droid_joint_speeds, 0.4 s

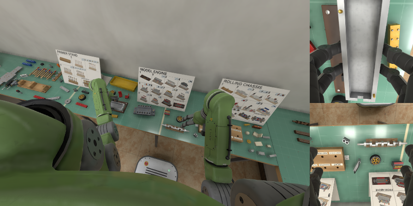R joints -10 -55 94 79 106 164 26, 359 -147 257, 0 0 -100, 0 100 0, 126, tips 18 -74 147, 18 74 147, -18 74 147, -18 -74 147. L joints 36 -3 42 58 42 -117 3, 447 453 84, 7 -1 -100, -100 0 -7, 50, tips 18 34 146, 18 -33 146, -18 -32 146, -18 34 146. Torso joints 816. Base. Camera 97 18 848, 50 13 -85, 26 -97 0

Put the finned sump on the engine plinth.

[0.01, -0.02, 0.00, 0.03, 0.00, 0.00, 0.00, 0.00, 0.000, 0.000, 0.000, 0.000, 0.000, 0.000, 0.000, 0.000, 0.000, 0.000, 0.000, 0.000, 0.06, 0.60, -0.39, -0.46, -0.20, 0.34, -0.25, 0.72, 0.000, 0.000, 0.000, 0.000, 0.000, 0.000, 0.000, 0.000, 0.000, 0.000, 0.000, 0.000, 0.000, 0.000, 0.000, 0.000]
